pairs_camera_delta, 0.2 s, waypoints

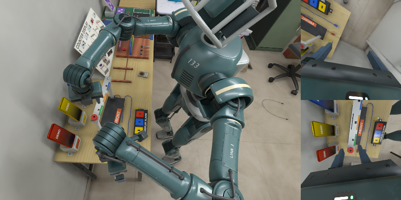R -244 7 703, -10 38 92, 97 -18 18, 42. L -105 204 568, -5 55 84, 23 82 -52, 110. Base. Camera 906, 6 -54 -84

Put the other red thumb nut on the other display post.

R: position x=+4 y=-38 z=+33 rotation rx=-0.4 ry=-1.7 rz=-4.0 | L: position x=+0 y=+0 z=+0 | base forward=+0 left=+0 turn_left=+0.0
